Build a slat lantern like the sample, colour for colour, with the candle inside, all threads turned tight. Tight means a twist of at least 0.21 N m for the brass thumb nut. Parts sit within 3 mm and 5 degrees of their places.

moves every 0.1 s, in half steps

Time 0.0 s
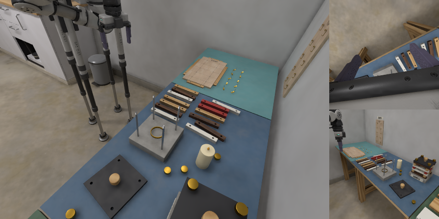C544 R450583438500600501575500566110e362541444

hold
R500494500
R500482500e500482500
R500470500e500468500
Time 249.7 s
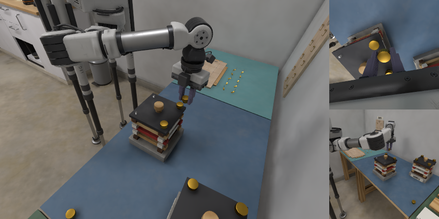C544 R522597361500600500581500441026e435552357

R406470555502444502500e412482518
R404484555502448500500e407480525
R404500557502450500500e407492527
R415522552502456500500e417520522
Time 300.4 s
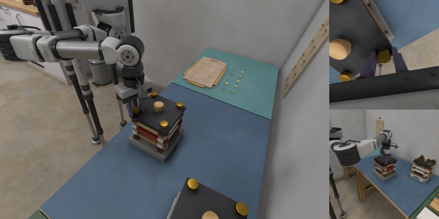C544 R480610356500600501430500429034e392559372

R500500500500384500500e503530494
R500500500500382500500
R500500500500382500500
R500500500500382502500e500490500
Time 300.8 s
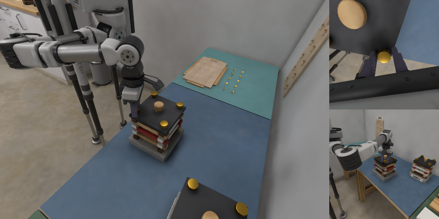C544 R480610356500600501503501400034e393564371

R500500500500382500500
R500500500500382500500
R500500500500382500500
R500500500500382500500e500488502
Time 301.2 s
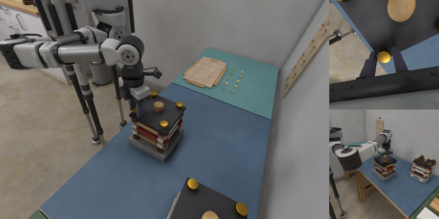C544 R480610356500600501575501433034e393565371

R500500500500382500500e500478504
R500500500500382500500
R500500500500382500500
R500500500500382500500e498506500
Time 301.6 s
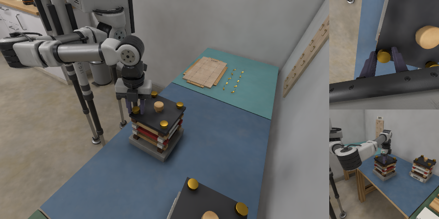C544 R480610356500600501600500509034e393564371

R500500500500382500500e500486502
R500500500500382500500
R500500500500382502500
R500502500500406500500
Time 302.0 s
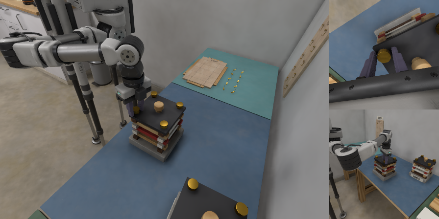C544 R480610356500600501562500578034e393564371

R500500500500450500500
hold
hold
R500500500500500500500
hold
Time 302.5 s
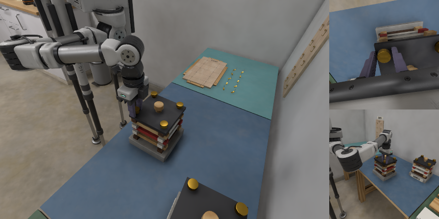C544 R480610356500600501543499590034e393565371

hold
R500500500500500500486
hold
hold
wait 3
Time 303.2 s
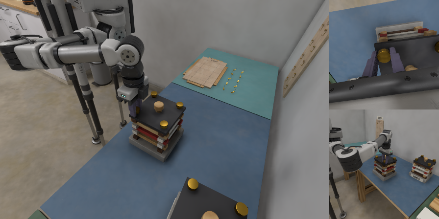C544 R480610356500600501543499590026e393565371

R500500500500508500500
R500500500500546500493
R500500500500588500500
R500500500500612500500
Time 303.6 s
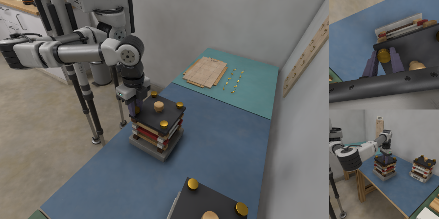C544 R480610356500600501567499574026e392563371

R500500500500616500500
R500500500500618500500
R500500500500618500500
R500500500500618500500
